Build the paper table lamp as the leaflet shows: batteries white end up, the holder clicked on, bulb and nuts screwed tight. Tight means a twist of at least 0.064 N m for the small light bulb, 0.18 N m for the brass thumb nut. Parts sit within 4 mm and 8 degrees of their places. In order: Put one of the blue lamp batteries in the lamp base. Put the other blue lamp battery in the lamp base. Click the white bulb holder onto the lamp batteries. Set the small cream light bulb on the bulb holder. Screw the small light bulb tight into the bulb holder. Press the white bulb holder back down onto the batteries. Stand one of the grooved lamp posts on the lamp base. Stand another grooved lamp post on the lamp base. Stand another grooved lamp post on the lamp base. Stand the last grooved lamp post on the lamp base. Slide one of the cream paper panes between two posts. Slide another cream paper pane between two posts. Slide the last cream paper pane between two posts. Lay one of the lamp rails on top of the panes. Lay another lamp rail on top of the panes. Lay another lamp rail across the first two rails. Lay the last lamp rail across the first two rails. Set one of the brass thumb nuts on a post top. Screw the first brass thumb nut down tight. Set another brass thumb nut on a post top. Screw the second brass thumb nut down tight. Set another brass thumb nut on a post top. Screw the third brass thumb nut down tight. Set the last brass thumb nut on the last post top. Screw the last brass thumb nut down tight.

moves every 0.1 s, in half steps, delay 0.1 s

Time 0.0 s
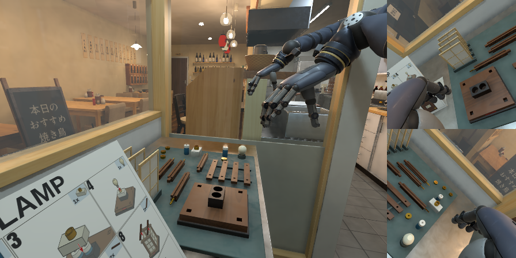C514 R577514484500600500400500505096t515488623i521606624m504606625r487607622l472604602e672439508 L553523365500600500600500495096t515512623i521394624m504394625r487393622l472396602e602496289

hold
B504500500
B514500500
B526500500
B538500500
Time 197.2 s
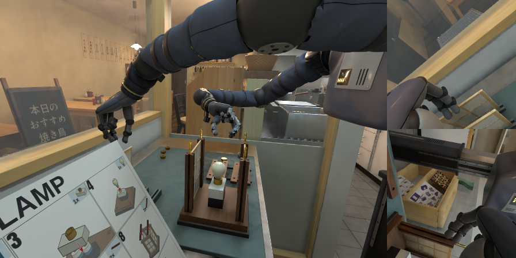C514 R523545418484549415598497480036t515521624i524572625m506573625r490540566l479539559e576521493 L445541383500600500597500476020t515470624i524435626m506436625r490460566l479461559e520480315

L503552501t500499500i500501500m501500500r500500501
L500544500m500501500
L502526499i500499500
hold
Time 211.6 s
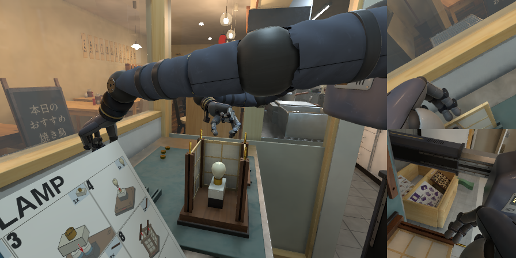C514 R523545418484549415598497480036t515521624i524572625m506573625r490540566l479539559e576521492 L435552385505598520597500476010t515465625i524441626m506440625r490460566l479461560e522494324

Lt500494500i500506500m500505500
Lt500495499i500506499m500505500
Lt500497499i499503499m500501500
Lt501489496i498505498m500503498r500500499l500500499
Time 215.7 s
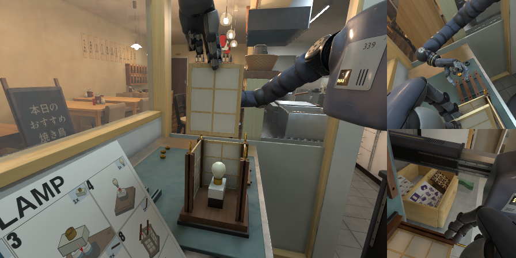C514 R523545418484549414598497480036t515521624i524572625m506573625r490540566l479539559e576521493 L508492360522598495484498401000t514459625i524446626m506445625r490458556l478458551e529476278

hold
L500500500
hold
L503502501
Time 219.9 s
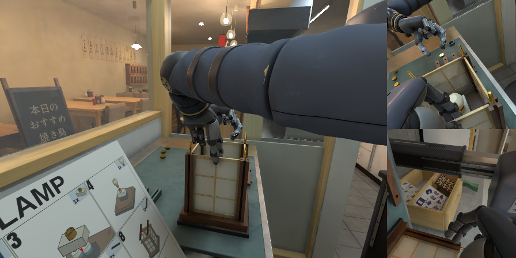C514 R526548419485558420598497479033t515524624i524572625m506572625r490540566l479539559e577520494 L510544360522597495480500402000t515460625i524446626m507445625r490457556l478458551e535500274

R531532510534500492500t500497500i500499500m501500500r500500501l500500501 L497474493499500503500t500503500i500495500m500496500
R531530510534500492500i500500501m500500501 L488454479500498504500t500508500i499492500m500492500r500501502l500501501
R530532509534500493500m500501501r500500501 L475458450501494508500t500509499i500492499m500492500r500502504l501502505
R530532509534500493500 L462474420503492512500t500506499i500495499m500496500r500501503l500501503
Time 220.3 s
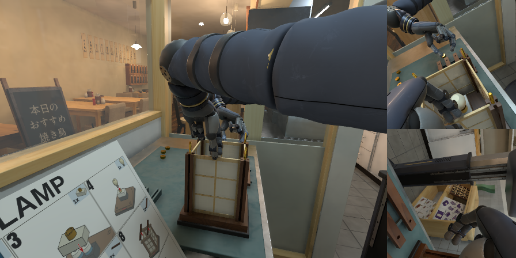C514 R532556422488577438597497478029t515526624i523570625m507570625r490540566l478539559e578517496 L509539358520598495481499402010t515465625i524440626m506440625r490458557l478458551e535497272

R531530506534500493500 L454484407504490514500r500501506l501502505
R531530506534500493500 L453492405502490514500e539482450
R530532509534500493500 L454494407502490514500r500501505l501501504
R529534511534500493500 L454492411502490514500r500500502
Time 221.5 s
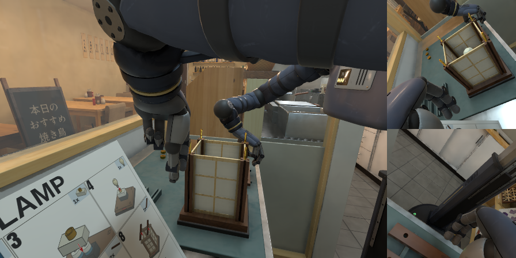C514 R550575429500600500597500476031t515524624i523570626m506570626r490540566l478539560e574521491 L490534321500600500495500400020t515471624i524435625m506436625r490460566l479461560e550492254

R500500500
R501504502
R501524502
R502544499499500498500
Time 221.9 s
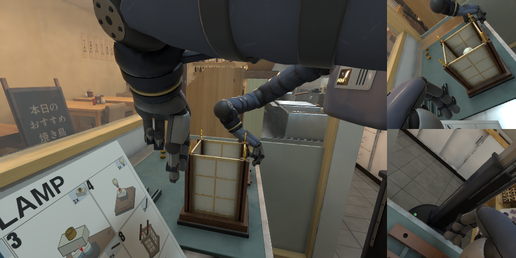C514 R550576429500600500597500476031t515524624i523570626m506570626r490540566l478539560e574521491 L490534321500600500495500400020t515471624i524435625m506436625r490460566l479461560e550492254

R501550497
R499544498
R500526500
hold
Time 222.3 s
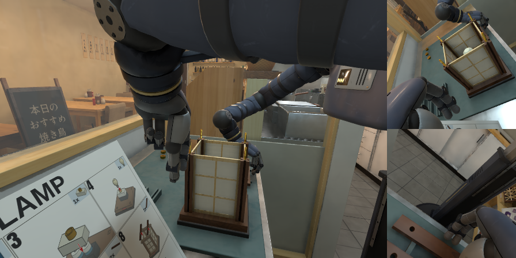C514 R550586429501600500597499476031t515524624i523570626m506570626r490540566l478539560e575525489 L490534321500600500495500400020t515471624i524435625m506436625r490460566l479461560e550492254

hold
hold
Rt500504501i500494500m500494500
hold
Rt500505500i500493499m500494499
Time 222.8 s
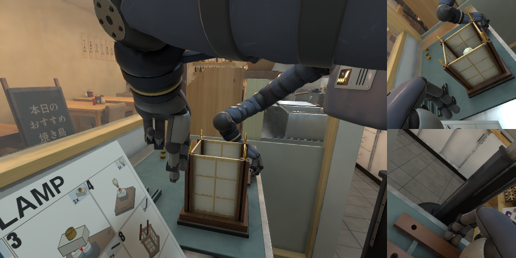C514 R550587429500600500597500476029t515525624i523569626m506569626r490540566l478539560e575525489 L490534321500600500495500400020t515471624i524435625m506436625r490460566l479461560e550492254

Rt500506500i500493500m500494500
Ri500494500m500495500
Rt500502500i500499500m500500499
Rt501509497i499497498m500497498r500500499l501500499
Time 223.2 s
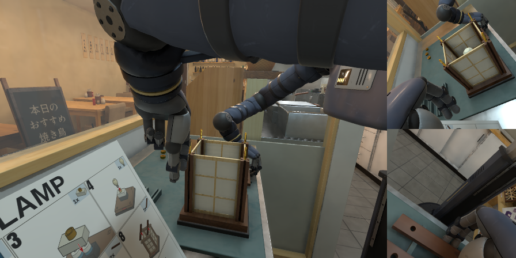C514 R550587429500600500597500476019t515528625i524562626m506562626r490540566l478539560e575525489 L490534321500600500495500400020t515471624i524435625m506436625r490460566l479461560e550492254

Rt502517494i499493497m500494497r500500497l501500497
Rt502521492i498490496m499491496
Rt502519493r500500497l500500497
R500492500i498489496m499490496r500500497l500500498
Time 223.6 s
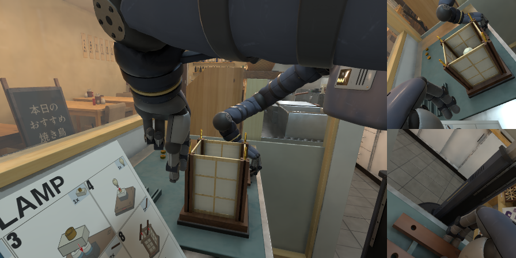C514 R550587429500600500597500476017t515531624i524562626m506563625r490540564l479539557e575525489 L490534321500600500495500400020t515471624i524435625m506436625r490460566l479461560e550492254

R500480500r500500497l500500498
R500470500t501519494r500500497l501501498
R502466499
R500472500r500501497l500501498
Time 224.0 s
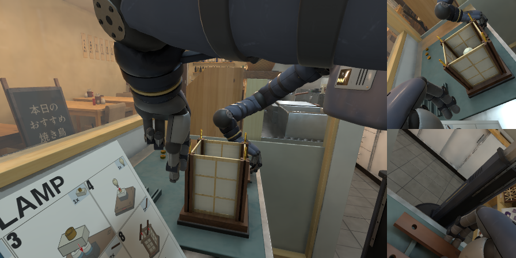C514 R550583429500600500597500476017t515530624i523562625m506562625r490540560l479540555e575524489 L490534321500600500495500400020t515471624i524435625m506436625r490460566l479461560e550492254

R500486500
R500496500
Rr499501499l500501498
hold
R498486496
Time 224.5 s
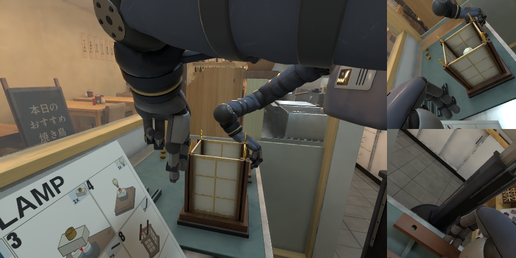C514 R550579429500600500597500476017t515530624i523562625m506562625r490541557l478541552e574523490 L490534321500600500495500400020t515471624i524435625m506436625r490460566l479461560e550492254

R498462490r500501499e486486504
R496436486e475468507
R495414483e468460508
R493404479e460454504 L500500500
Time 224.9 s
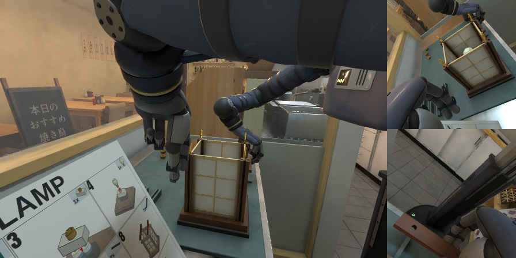C514 R550571427500600500597500476017t515530624i523562625m506562625r490542556l478542551e571519491 L490534321500600500495500400020t515471624i524435625m506436625r490460566l479461560e550492254

R493404479e457448502
R493404479e456440500
R492404477e458444495
R491408469e455446487
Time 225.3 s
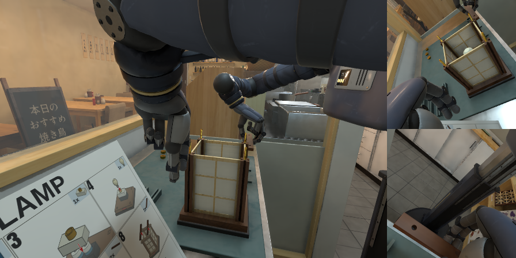C514 R548550423500600500597500476017t515530624i523562625m506562625r490542556l478542551e562507491 L490534321500600500495500400020t515471624i524435625m506436625r490460566l479461560e550493254

R485414456e446452472
R480428441e439470453
R473448424e435484437
R470468413e434490426
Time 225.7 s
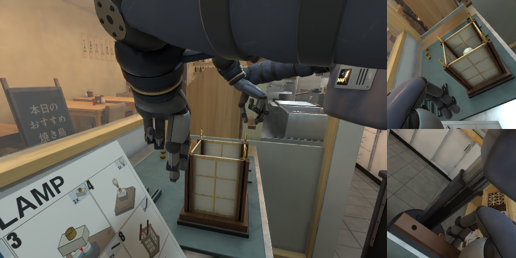C514 R545531413500600500597500476017t515530624i523562625m506562625r490542556l478542551e550498485 L490534321500600500495500400020t515471624i524435625m506436625r490460566l479461560e550492254

R468486409
R469496406
R468498405
R469500406
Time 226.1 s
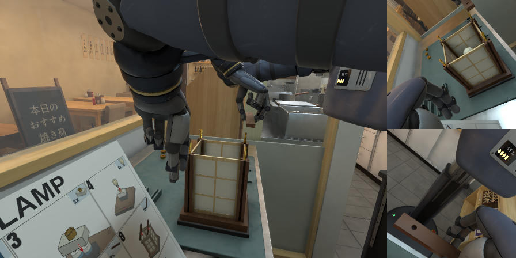C514 R538526393501600500597499476017t515530624i523562625m506562625r490542556l478542551e537496467 L490534321500600500495500400020t515471624i524435625m506436625r490460566l479461560e550493254

R469506411
R475518428e481498438
R486534458496500502500
R495532483
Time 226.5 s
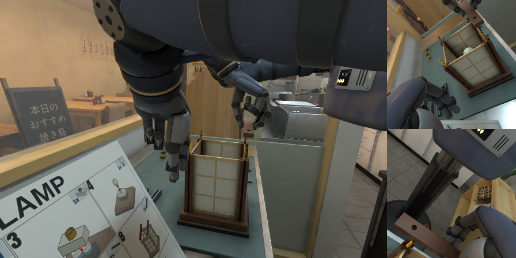C514 R531528374501600500597499476017t515530624i523562625m506562625r490542556l478542551e530496448 L490534321500600500495500400020t515471624i524435625m506436625r490460566l479461560e550493254

R499516498
hold
hold
hold
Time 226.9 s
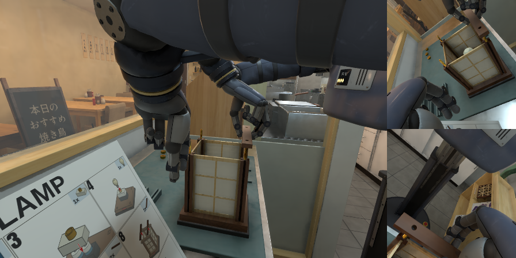C514 R531532372500600499597499476017t515530624i523562625m506562625r490542556l478542551e530498447 L490534321500600500495500400020t515471624i524435625m506436625r490460566l479461560e550493254

R500502500
R499504503501502502500
R499506503
R501506502
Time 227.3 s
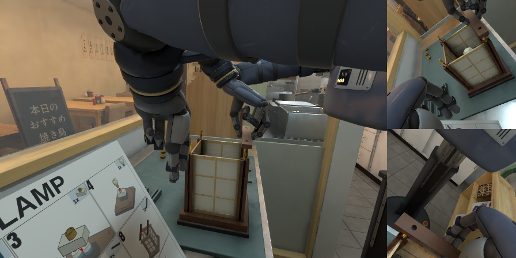C514 R530533372500600499597500475017t515530624i523562625m506562625r490542556l478542551e530498447 L490534321500600500495500400020t515471624i524435625m506436625r490460566l479461560e550493254

R500508500
R500508500
R500508500
R500508500
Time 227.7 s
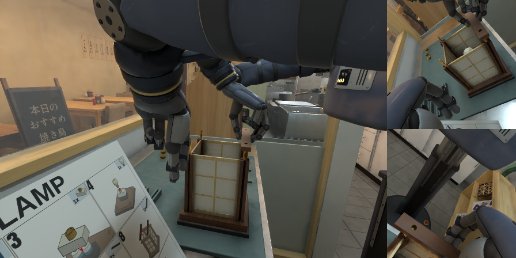C514 R530534372500600499597500475017t515530624i523562625m506562625r490542556l478542551e530499447 L490534321500600500495500400020t515471624i524435625m506436625r490460566l479461560e550493254

hold
hold
hold
R502516499
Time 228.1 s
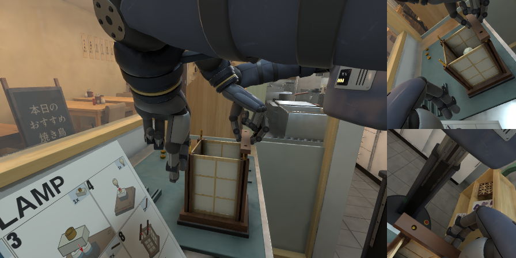C514 R530536372499600499597500475017t515530624i523562625m506562625r490542556l478542551e530500447 L490534321500600500495500400020t515471624i524435625m506436625r490460566l479461560e550493254

R501530502
R501528502
R500520500
hold
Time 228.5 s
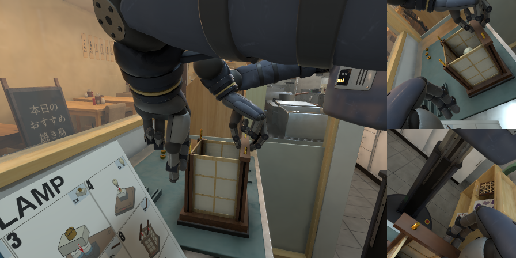C514 R530541372500600499597500475017t515530624i523562625m506562625r490542556l478542551e531502447 L490534321500600500495500400020t515471624i524435625m506436625r490460566l479461560e550493254

R500502500
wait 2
Rt500510498i500495499m500495499
Rt500499500i500499500m500499500
Rt500499500i500502500m500502500
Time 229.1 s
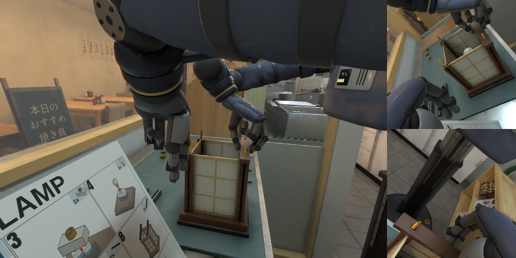C514 R530541372500600499597500475017t515530624i523562625m506562625r490542556l478542551e531503447 L490534321500600500495500400020t515471624i524435625m506436625r490460566l479461560e550493254

Rt500498500i500503500m500503500
Rt500497500i500504500m500504500
Rt500494500i500507500m500507500r500499502l500499501
Rt500496500r500497503l501497503
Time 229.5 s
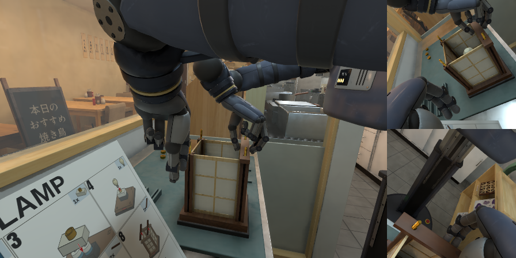C514 R530542372499600499597500475025t515526624i523566625m506566625r490542556l478542551e531503447 L490534321500600500495500400020t515471624i524435625m506436625r490460566l479461560e550493254

Rr500499506l500499504
Ri500502500r500500504l500499503
Rm500501500r500499503l500501504
Rr500500502
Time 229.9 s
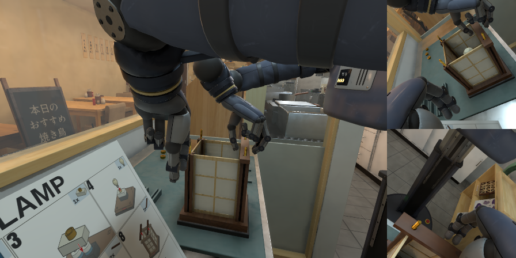C514 R530542372499600499597500475033t515523624i523571625m506571625r490540562l478540555e531503447 L490534321500600500495500400020t515471624i524435625m506436625r490460566l479461560e550493254

Rr500500502
R502486504r500500502l500500501
R502462510r500500502
R505452531r500500502l500499501
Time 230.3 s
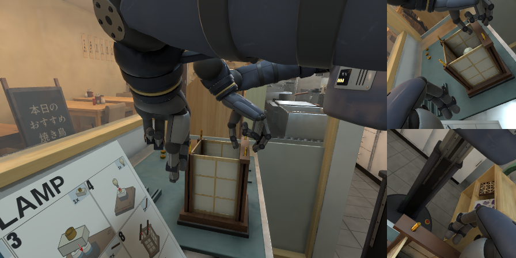C514 R530539373500600499597500475034t515523624i523571625m506571625r490540564l478540558e531502448 L490534321500600500495500400020t515471624i524435625m506436625r490460566l479461560e550493254

R511458563e511476559
R512468586500502500500
R514476596l501500501
R514496596501502497500
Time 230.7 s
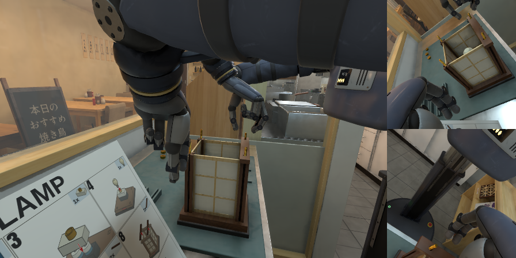C514 R532531387499600499597501474034t515523624i523571625m506571625r490540566l478539559e534498459 L490534321500600500495500400020t515471624i524435625m506436625r490460566l479461560e550493254

R515518592
R513542584
R509562570l500499500e551520560
R510576561e547522547
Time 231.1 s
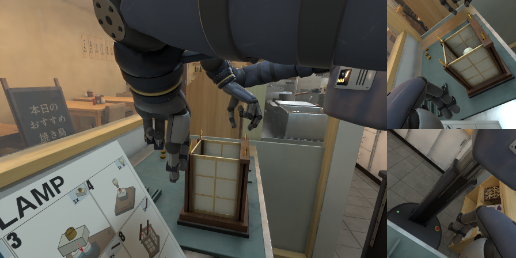C514 R536537407500600499596500474034t515523624i523571625m506571625r490540566l479540559e544500477 L490534321500600500495500400020t515471624i524435625m506436625r490460566l479461560e550493254

R509582555502502499500e544520540
R508584551 L500500500
R507584550
R508584551
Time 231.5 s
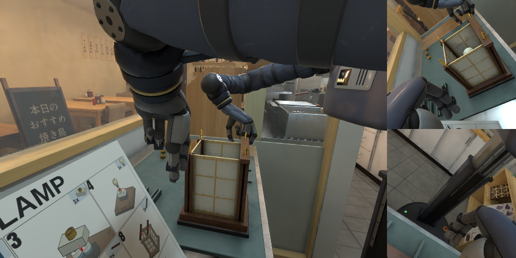C514 R537555419500600500596499473034t515523624i523571625m506571625r490540566l479539559e554505486 L490534321500600500495500400020t515471624i524435625m506436625r490460566l479461560e550493254

R508584551
R508574547
R507558536501502502500
R503536523
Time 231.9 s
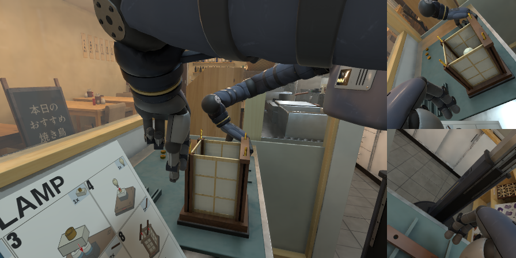C514 R539572430501600500596499473034t515523624i523571625m506571625r490540566l479539559e562509491 L490534321500600500495500400020t515471624i524435625m506436625r490460566l479461560e550493254

R501514508
hold
hold
hold
R500522500t500501500
